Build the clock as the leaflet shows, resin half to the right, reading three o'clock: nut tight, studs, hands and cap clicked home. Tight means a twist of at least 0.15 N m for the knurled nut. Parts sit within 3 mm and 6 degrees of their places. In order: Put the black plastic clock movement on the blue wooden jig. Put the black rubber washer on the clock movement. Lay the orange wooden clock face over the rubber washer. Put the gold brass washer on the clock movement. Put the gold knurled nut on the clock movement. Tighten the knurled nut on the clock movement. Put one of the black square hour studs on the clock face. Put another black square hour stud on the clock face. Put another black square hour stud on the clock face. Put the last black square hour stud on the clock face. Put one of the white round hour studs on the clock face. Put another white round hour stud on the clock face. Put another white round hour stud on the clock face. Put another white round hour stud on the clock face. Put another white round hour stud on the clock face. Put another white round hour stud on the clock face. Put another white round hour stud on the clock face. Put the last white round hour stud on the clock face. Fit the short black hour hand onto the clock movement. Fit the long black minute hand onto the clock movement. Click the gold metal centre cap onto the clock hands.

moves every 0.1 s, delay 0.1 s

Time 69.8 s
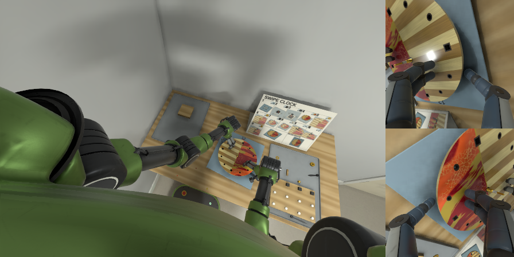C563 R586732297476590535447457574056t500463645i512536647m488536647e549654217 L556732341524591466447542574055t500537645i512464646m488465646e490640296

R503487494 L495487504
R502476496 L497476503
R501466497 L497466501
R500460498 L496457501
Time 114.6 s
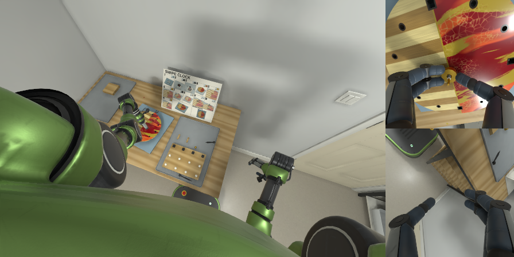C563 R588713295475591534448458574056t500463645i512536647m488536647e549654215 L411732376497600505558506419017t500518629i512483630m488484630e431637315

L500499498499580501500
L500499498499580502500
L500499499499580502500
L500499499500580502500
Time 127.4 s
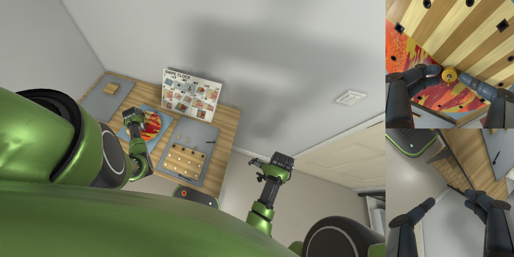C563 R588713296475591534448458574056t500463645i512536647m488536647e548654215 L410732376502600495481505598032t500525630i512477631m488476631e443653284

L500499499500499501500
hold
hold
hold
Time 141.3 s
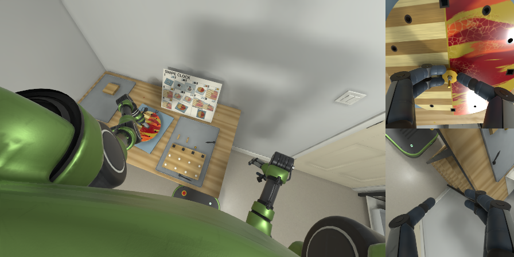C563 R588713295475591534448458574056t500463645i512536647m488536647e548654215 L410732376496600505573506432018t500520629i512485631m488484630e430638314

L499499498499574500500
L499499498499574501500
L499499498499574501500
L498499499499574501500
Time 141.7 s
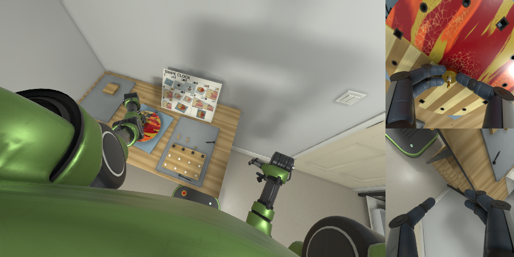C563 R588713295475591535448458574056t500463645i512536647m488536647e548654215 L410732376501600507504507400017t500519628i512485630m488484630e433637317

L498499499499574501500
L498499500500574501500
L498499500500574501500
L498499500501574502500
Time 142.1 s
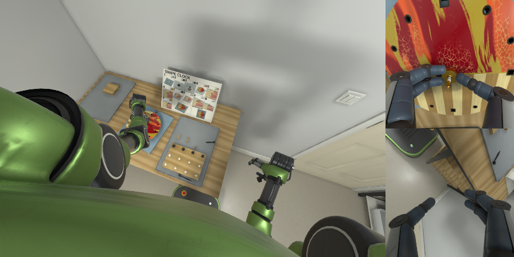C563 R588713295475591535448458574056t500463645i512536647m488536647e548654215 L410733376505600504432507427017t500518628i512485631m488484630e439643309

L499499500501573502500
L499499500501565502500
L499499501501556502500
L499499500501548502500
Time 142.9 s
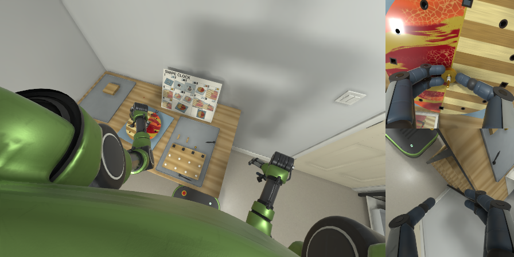C563 R588713296475591534448458574056t500463645i512536647m488536647e548654215 L410733376506600498409506541017t500518629i512484631m488483631e444651290

L499499499501539501500
L499499498501539501500t500487493i500515492
L498499498501537501500
L498499498501527500500
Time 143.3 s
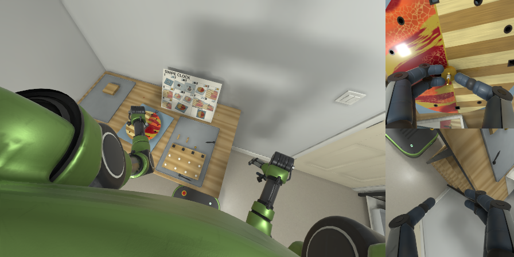C563 R588713295475591534448458574056t500463645i512536647m488536647e548654215 L410732377504600496433506574016t500516628i512482632m488486631e444652286

L498500498501516500500t500489494i500517490
hold
hold
L497500497t500491496i500519489
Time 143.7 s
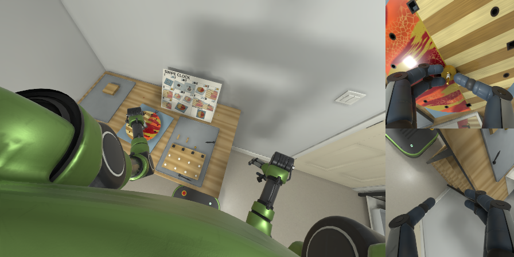C563 R588713295475591535448457574056t500463645i512536647m488536647e548654215 L410732377503600497452504587015t500515627i512481632m488486631e444653285

L497500497499501500500
hold
hold
L497500497499499500500t500493498i500515492m500507496
L497499497499495499500t500498500i500505498m500502499
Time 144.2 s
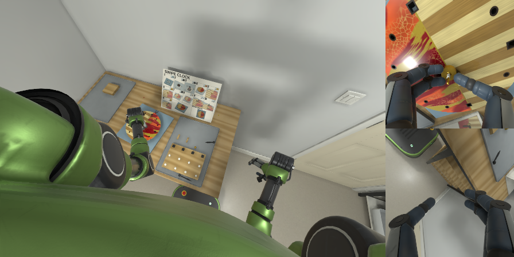C563 R588713295475591534448458574056t500463645i512536647m488536647e548654215 L410732377502600496452504588015t500515627i512481632m488486631e444653284

L497499497499479499500t500501500i500499500m500499500
L498500496499462499500t500502500i500498500m500498500
L498500497499445499500t500503499i500496499m500497499
L499501497499435500500t500504499i500495499m500496499
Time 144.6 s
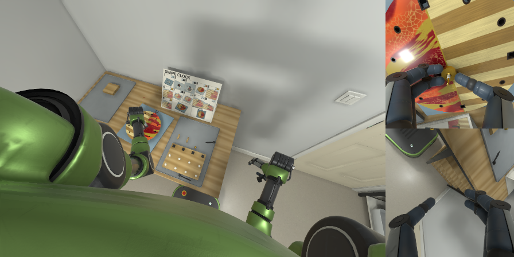C563 R588713295475591535448458574056t500463645i512536647m488536647e548654215 L410732377504600496434506575019t500518628i512480632m488484631e444652285

L499500499500430501500t500507501m500491499
L499499499500428501500t500507502i500498499m500491500
L499498500500428502500m500495500
L499498500499428501500t500501501m500499500
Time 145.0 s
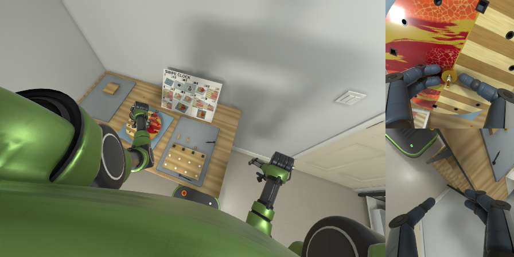C563 R588713295475591534448458574056t500463645i512536647m488536647e548654215 L410732376507600500401507511032t500525628i512476631m488476630e444650293

L499498499499443501500t500499501
L499498499499464501500
Li500501500m500501500
hold
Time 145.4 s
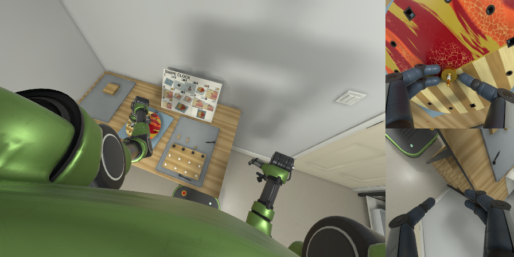C563 R588713295475591534448458574056t500463645i512536647m488536647e548654215 L410732376505600503410506456032t500525629i512476631m488476630e442646303

hold
L501499498500499500500
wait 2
L500500499500501500500t500498500i500502500m500501500
L500500499500504500500t500495500i500505500m500505500
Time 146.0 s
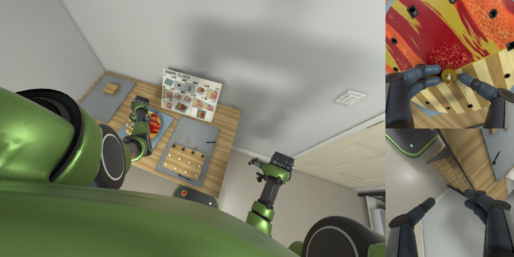C563 R588713295475591534448458574056t500463645i512536647m488536647e548654215 L410732376505600503412505453031t500525630i512477631m488476630e442646304

L500500499500515500500t500495500i500505500
L500500499500529500500t500495500i500505500m500505500
L500500499500540500500t500495500i500505500m500505500
L500500500500545500500t500501500i500505500m500505500
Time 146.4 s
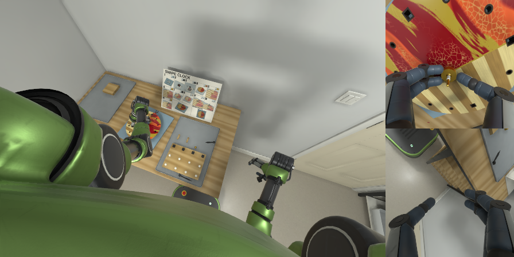C563 R588713295475591534448458574056t500463645i512536647m488536647e548654215 L410732376505600502407505464021t500520629i512481631m488481630e442646302

L500500500501546500500t500497498i500503498m500501499
L500500500501544500500t500492495i500507496m500504497
L500500499501542500500t500486491i500511493m500507495
L500499499501540501500t500486492i500511494m500508496
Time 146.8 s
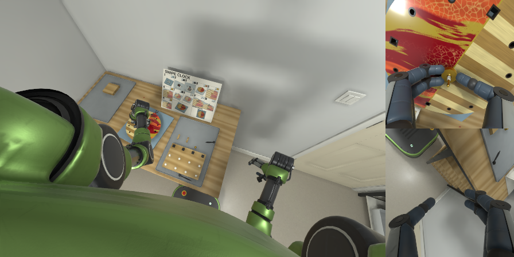C563 R588713296475591535448458574056t500463645i512536647m488536647e548654215 L410733377506600499401506510018t500518629i512483631m488484630e444649295

L500499499501540501500
L500499498501539501500t500488494i500513493m500508496
L500499497501539501500
L500499497500539501500i500515492
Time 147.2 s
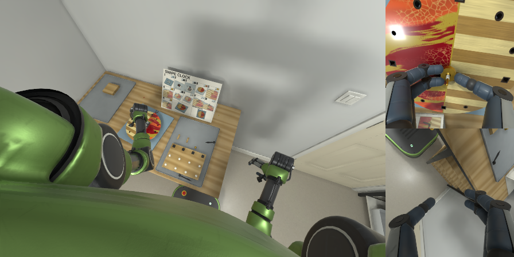C563 R588713295475591534448458574056t500463645i512536647m488536647e548654215 L410732377505600497414506550016t500516627i512481631m488485630e444651289

L499500496500539500500t500492496
L498500496500537500500
L497501496501528500500t500495499m500502499
L497502496t500494499i500517491m500502499
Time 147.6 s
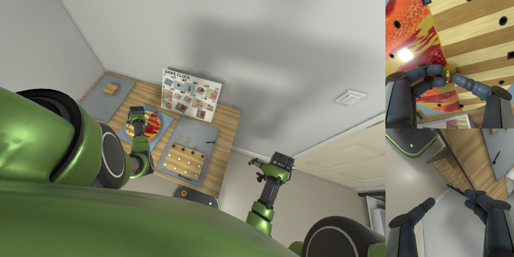C563 R588713295475591535448458574056t500463645i512536647m488536647e548654215 L410732377503600496440505580011t500513625i512481631m488489628e444652286

L497502496500508500500
Lt500493499i500519490m500502498
hold
Lt500492498i500520489m500503498
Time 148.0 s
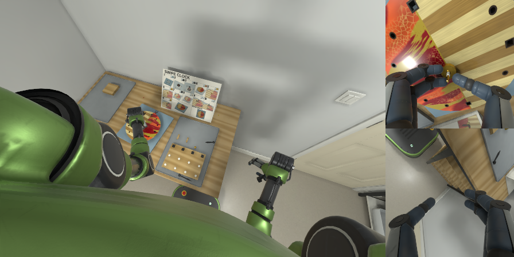C563 R588713295475590535448457574056t500463645i512536647m488536647e547654215 L410732377502600497452504588011t500513626i512480632m488490629e444653285

Lt500494498i500516492m500503498
Lt500498499i500506497m500501499
Lt500501500i500499500m500499500
Lt500503500i500498500m500497500
Lt500504500i500497500m500496500
Lt500505501i500496500m500494500
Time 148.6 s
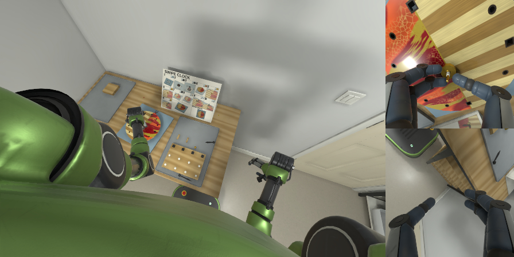C563 R588713295475591535448457574056t500463645i512536647m488536647e548654215 L410732377502600497453504588012t500513625i512478632m488490629e444652285

Lt500513503i500492499m500483502
Lt500511503i500492499m500480503
Li500497499m500479504
Li500502499m500488502
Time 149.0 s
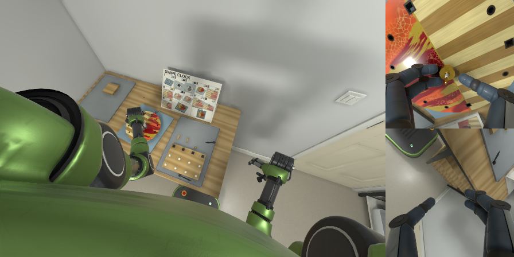C563 R588713295475591534448458574056t500463645i512536647m488536647e548654215 L410732376502600496453505588034t500525628i512471631m488476630e444652284

Lt500501501m500499501
L501499499m500504500
L501498500500499500500i500501500m500505500
L500495499500496500500
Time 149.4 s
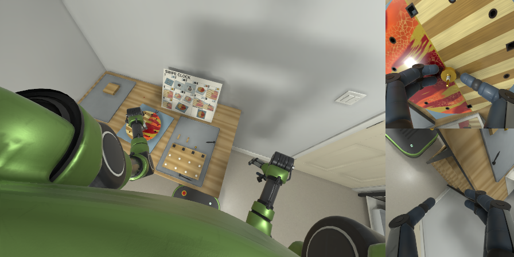C563 R588713296475591535448458574056t500463645i512536647m488536647e549654215 L410732377502600496453505588037t500527629i512474630m488472631e444652285

L500490499500490500500
L500482498500482499500
L501475498500476500500
L505468496500479500500
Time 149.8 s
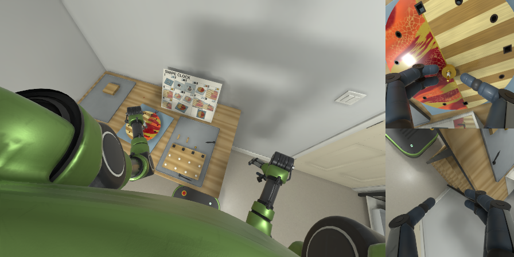C563 R588713295475591534448458574056t500463645i512536647m488536647e549654215 L410729376503600496443505582036t500527629i512474630m488474631e445653284

L512465491500484500500
L530473479500487500500
L549484467500487500500
L565494456499485500500
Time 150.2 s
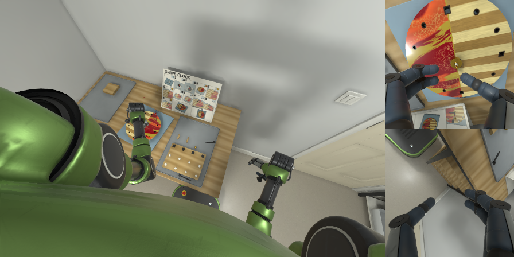C563 R588713295475591534448458574056t500463645i512536647m488536647e549654215 L415720373504600497429505570036t500527629i512474630m488474631e447653281

L572499451500484500500
L575500449500483500500
L575502448500483499500
L575502448499482499500
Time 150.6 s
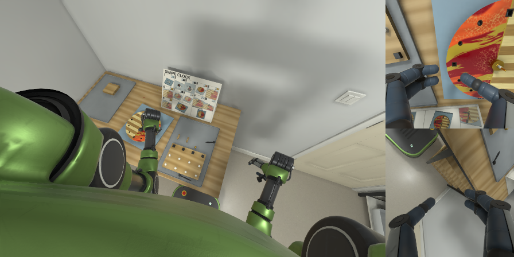C563 R588713296475591535448458574056t500463645i512536647m488536647e548654215 L436719359504600498418504557036t500527629i512474630m488474631e451655266

L573504449499482499500
L566513454499483499500
L556522461499486499500
L539528472499490499500
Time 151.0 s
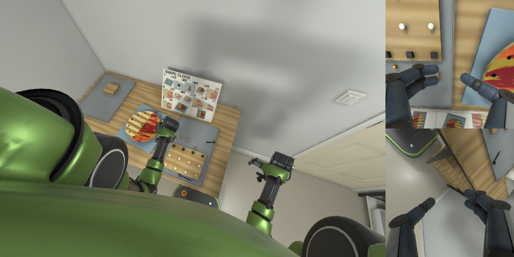C563 R588713296475591534448458574056t500463645i512536647m488536647e548654216 L459721345504600499409505541036t500527629i512474630m488474631e449655256

L524528483499493499500
L512520492
hold
hold
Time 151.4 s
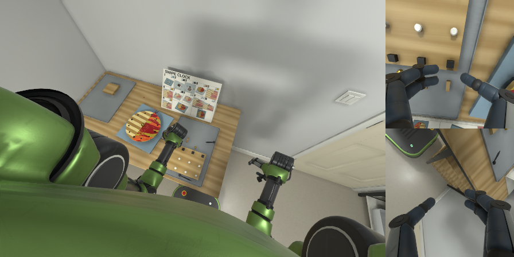C563 R588713296475591534448458574056t500463645i512536647m488536647e548654216 L466729339505600498406505534036t500527629i512474630m488474631e448655256

hold
hold
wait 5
L499510498t500497500i500503500m500503500
L498519498501501501500t500497499i500502500m500503499
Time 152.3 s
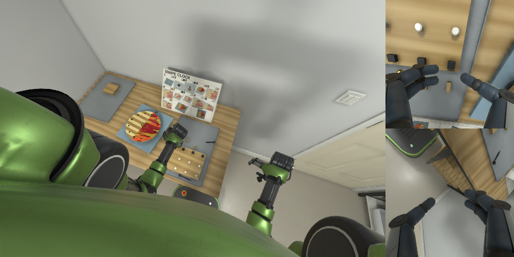C563 R588713296475591534448458574056t500463645i512536647m488536647e548654216 L467730339505600498406506534036t500527629i512474630m488474631e448655256

L498525498t500498500i500503500m500503500
L498525499t500496498i500503499m500504499
L499521499t500500501i500500501m500500501
L499516499i500501500
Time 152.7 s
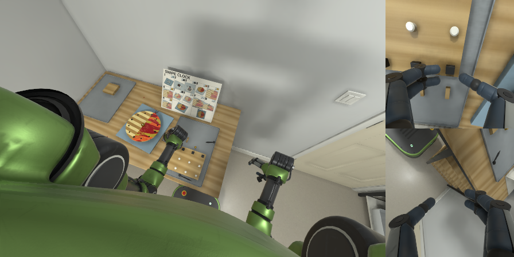C563 R588713296475591535448458574056t500463645i512536647m488536647e548654216 L466736339504600499406505534030t500524629i512477630m488477630e448655257

L500510499m500499500
hold
hold
hold
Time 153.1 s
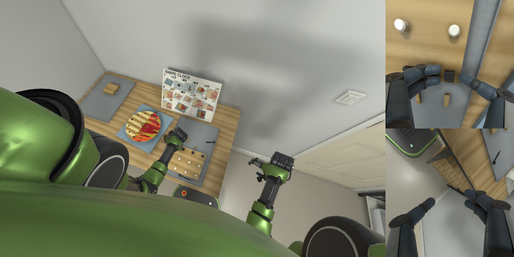C563 R588713296475591535448458574056t500463645i512536647m488536647e548654216 L466740339504600499406505534030t500524630i512477630m488477631e449655258

hold
L499500499t500495500i500505500m500505500
hold
L499501499t500495500
L500501499t500495499i500505500m500505500
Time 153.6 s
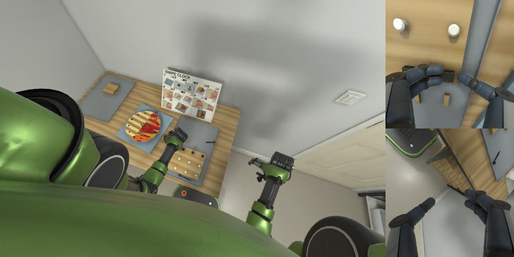C563 R588713296475591535448458574056t500463645i512536647m488536647e548654216 L466741339504600499406505534023t500521630i512481630m488481630e449655259

Lt500495500i500505500m500505500
Lt500497500i500505500m500505500
Lt500499499i500500499m500500499
Lt500496498i500501499m500501499
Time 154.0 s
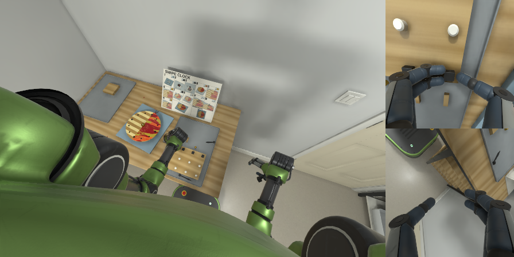C563 R588713296475591535448458574056t500463645i512536647m488536647e548654216 L466740339504600499406504534018t500520630i512485631m488484631e449655259

Lt500494496i500502498m500502498
Lt500493497m500503499
L500499499
L500496499
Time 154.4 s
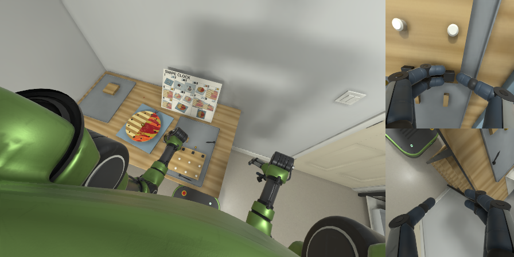C563 R588713296475591535448458574056t500463645i512536647m488536647e548654216 L466741339504600499406504534018t500519629i512484630m488484630e449655259

L500493499
L500489499
L500486499i500503499m500503499
L500483499i500504499m500504499
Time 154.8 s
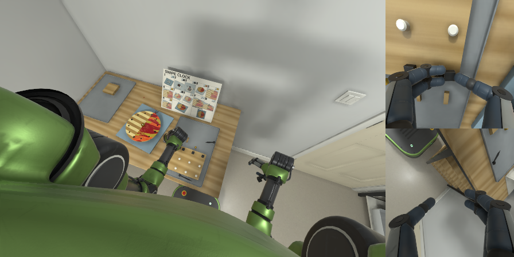C563 R588713296475591534448458574056t500463645i512536647m488536647e548654215 L466739339505600499406505534014t500516628i512485630m488485630e449655258

L499479500
L497474503t500497499
L489467513500501501500
L480460525500502501500t500496499i500504498m500504498
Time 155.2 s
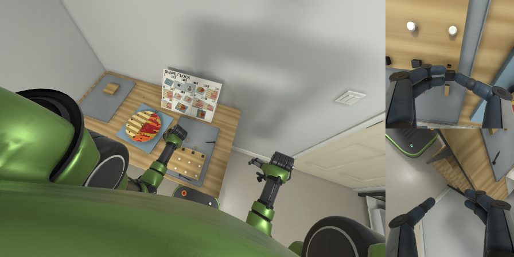C563 R588713296475591535448458574056t500463645i512536647m488536647e548654216 L466732340505600499406505535014t500516628i512485630m488485630e448655257

L469459542500503502500
L459463555501504502500
L452474565501504503500
L447485570502505503500
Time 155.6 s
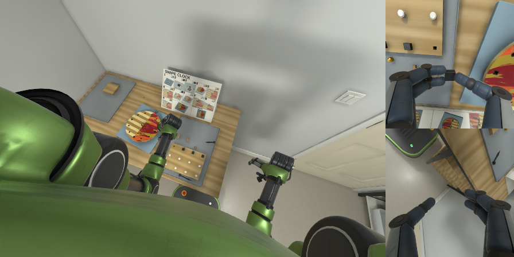C563 R588713296475591535448457574056t500463645i512536647m488536647e548654216 L457720353503600499407503538014t500516628i512485630m488485630e450655262

L445493573502505504500
L444497574
L444498574502504504500
L446500572502504503500
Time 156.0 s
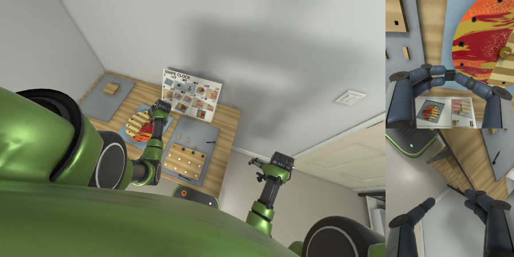C563 R588713296475591535448458574056t500463645i512536647m488536647e548654215 L440718375500600500409500542014t500516628i512485630m488485630e452654279

L451507566502504503500
L458515556502504503500
L470521539
L482523523
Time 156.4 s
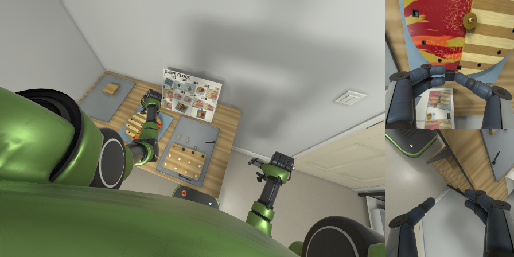C563 R588713295475591535448458574056t500463645i512536647m488536647e548654215 L425721395498600501411498545014t500516628i512485630m488485630e449648300

L492518510
hold
hold
hold
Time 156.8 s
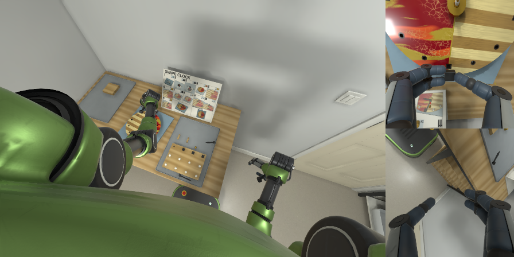C563 R588713295475591535448458574056t500463645i512536647m488536647e548654215 L422726399497600502411496546014t500516628i512485630m488485630e447644308

hold
hold
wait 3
L500502498502501503500
L500506497504502506500
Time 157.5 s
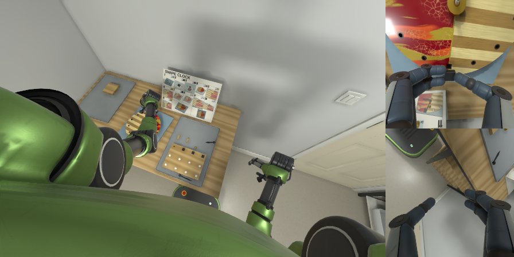C563 R588713295475591534448458574056t500463645i512536647m488536647e548654215 L422726399497600502411496546014t500516628i512485630m488485630e447644308

L500509497504502506500
L500510497503502504500
L500508499
L500507499
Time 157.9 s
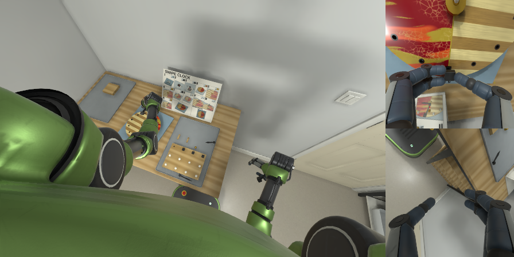C563 R588713295475591535448458574056t500463645i512536647m488536647e548654215 L422729399492600505413490548014t500516628i512485630m488485630e448645306

L500506500
L500505499
hold
L500502498
